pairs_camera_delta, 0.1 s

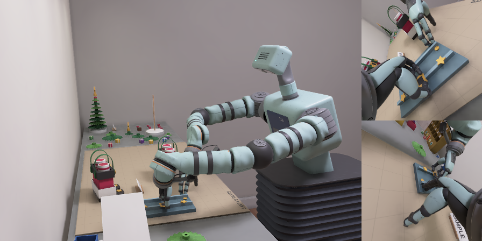R 34 246 1328, 2 98 18, -46 17 -87, 81, tips 13 -11 103, 17 89 104, 3 90 105. L -48 281 1198, 4 98 20, 22 19 -96, 12, tips 14 -21 91, 15 -55 91, 5 -36 57. Base. Camera 539, -3 -98 -20

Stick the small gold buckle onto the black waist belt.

R: position x=+0 y=+1 z=+0 rotation rx=+0.2 ry=+0.0 rz=-0.1 thumb thumb_x=+0 thumb_y=+1 thumb_z=+0 index index_x=+0 index_y=+1 index_z=+0 middle middle_x=+0 middle_y=-1 middle_z=+0 | L: position x=+0 y=-1 z=+0 grip=-12 thumb thumb_x=+1 thumb_y=-5 thumb_z=-2 index index_x=+1 index_y=+6 index_z=-2 middle middle_x=+0 middle_y=+0 middle_z=+0 | base forward=+0 left=+0 turn_left=+0.0
